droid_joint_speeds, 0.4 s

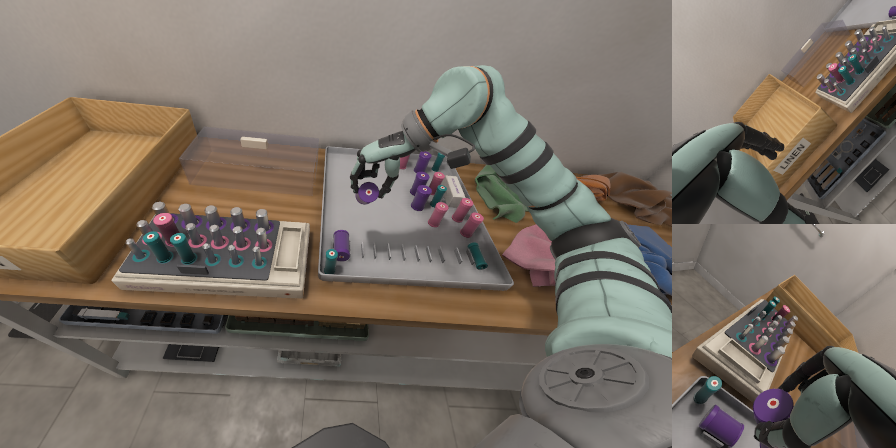R joints 40 72 -1 112 -111 99 134, 467 -283 996, -1 6 -100, 55 83 4, 20, tips 13 16 105, 13 60 105, 6 38 52. L joints -24 102 57 99 141 -87 11, 439 431 1095, 0 0 -100, -87 50 0, 81, tips 13 10 103, 18 -89 104, 3 -90 105. Torso joints 182. Base. Head -27 37. Camera 176 -39 1299, 58 -36 -73, -44 -89 9

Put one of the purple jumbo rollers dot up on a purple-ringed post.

[0.75, -0.52, -0.65, -0.64, -0.03, 0.16, 0.33, 0.94, 0.000, 0.000, 0.000, 0.000, 0.000, 0.000, 0.000, 0.000, 0.000, 0.00, 0.00, 0.00, 0.00, 0.00, -0.01, 0.00, 0.00, 0.000, 0.000, 0.000, 0.000, 0.000, 0.000, 0.000, 0.000, 0.000, 0.000, 0.000, 0.000, 0.000, 0.00, 0.00]
